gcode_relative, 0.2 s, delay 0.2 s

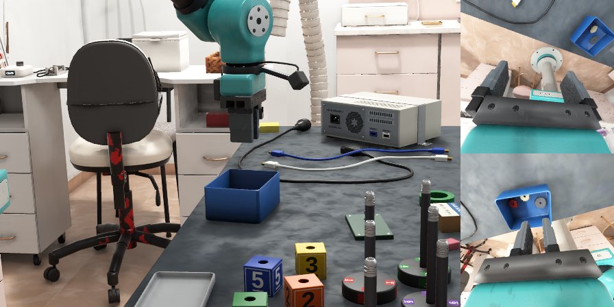R 636 13 149, -1 0 -100, -28 -96 1, 21. L 604 273 296, 0 0 -100, 0 -100 0, 94. Camera 650 -1256 411, -3 97 -23, 100 2 -4

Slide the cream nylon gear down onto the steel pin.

T1 G91 G1 X-1.5 Y8.3 Z-20.5 A-0.1 B-0.1 C-0.8 S21.1
